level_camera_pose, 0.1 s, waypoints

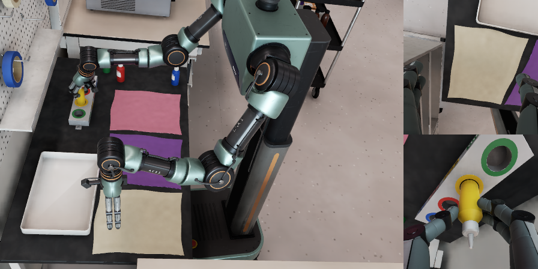R -347 1189 1278, -26 93 24, -68 0 -74, 27, tips 0 -25 145, 12 17 146, -12 21 147. L -123 1079 679, 0 100 0, -17 0 98, 126, tips 0 75 145, 12 -74 147, -12 -74 147. Base. Camera 1288, 10 73 67, 99 -14 0
R413797569474593524432500426027t500500500i500500500m500500500 L469770420500600500483500598126t500500500i500500500m500500500 B500500500

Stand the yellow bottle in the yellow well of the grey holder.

R413802569474593524433500426012t500511497i500492498m500491498
